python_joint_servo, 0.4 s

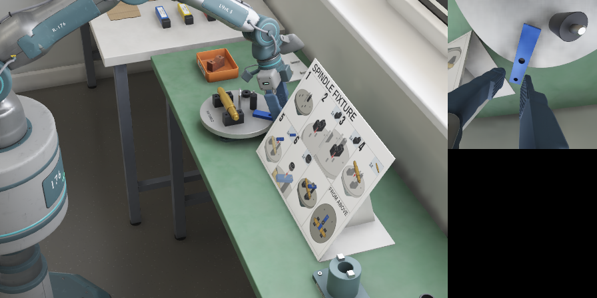R joints -26 58 69 -18 40 52, 723 286 68, 30 -7 -95, 24 97 0, 31. Torso joints 178. Base. Camera 756 -1378 1235, -9 78 -62, 99 12 0
arm.servo_j([-0.456, 1.014, 1.213, -0.309, 0.693, 0.915])
arm.gripper.move(0.031)
torso.move(0.178)
base.move(0.000, 0.000, 0.000)

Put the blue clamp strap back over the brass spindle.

arm.servo_j([-0.454, 1.038, 1.214, -0.318, 0.671, 0.928])
arm.gripper.move(0.028)
